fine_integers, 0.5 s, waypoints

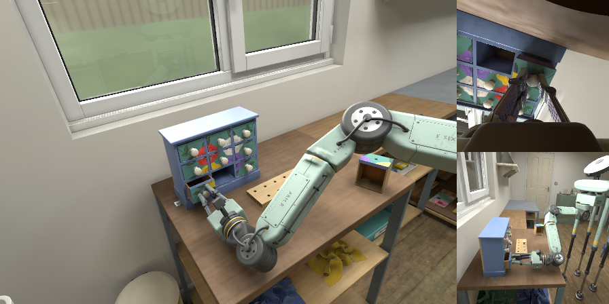R 924 225 71, 94 -35 0, 33 90 -29, 19. Base. Camera 478 603 528, 59 -65 -48, -77 -63 -10
92395,22481,7116,448,15972,-5108,1873,0,0,0

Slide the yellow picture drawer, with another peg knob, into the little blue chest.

95976,21169,7069,403,15970,-5054,0,-2,-27,-1
